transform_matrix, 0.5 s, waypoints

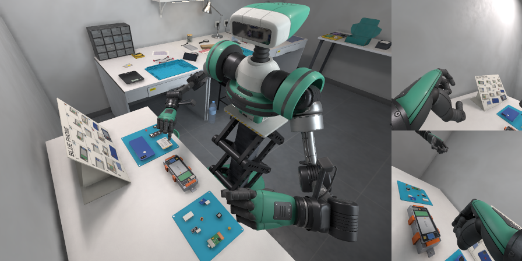R 441 -102 938, 40 40 -82, 57 59 57, 0, tips 21 45 80, 17 48 125, 6 44 74, -10 40 66, -22 39 60. L 503 325 1125, 21 -84 -51, -83 12 -54, 27, tips 16 -18 107, 16 -76 107, 6 -44 74, -9 -40 66, -21 -40 59. Base. Camera 719 471 1527, -45 -60 -66, -81 59 2
right matrix: -0.717 0.570 0.401 0.441 0.697 0.592 0.405 -0.102 -0.006 0.570 -0.822 0.938; gripper: 0.000; thumb: 0.021 0.045 0.080; index: 0.017 0.048 0.125; middle: 0.006 0.044 0.074; ring: -0.010 0.040 0.066; little: -0.022 0.039 0.060
left matrix: -0.515 -0.832 0.207 0.503 -0.535 0.124 -0.836 0.325 0.670 -0.541 -0.509 1.125; gripper: 0.027; thumb: 0.016 -0.018 0.107; index: 0.016 -0.076 0.107; middle: 0.006 -0.044 0.074; ring: -0.009 -0.040 0.066; little: -0.021 -0.040 0.059
base: 0.000 0.000 0.000

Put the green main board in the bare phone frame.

right little: -0.022 0.039 0.059
left matrix: -0.810 -0.578 0.094 0.529 -0.509 0.616 -0.601 0.301 0.290 -0.535 -0.794 1.016; gripper: 0.026; index: 0.016 -0.075 0.107; middle: 0.006 -0.043 0.074; ring: -0.010 -0.040 0.067
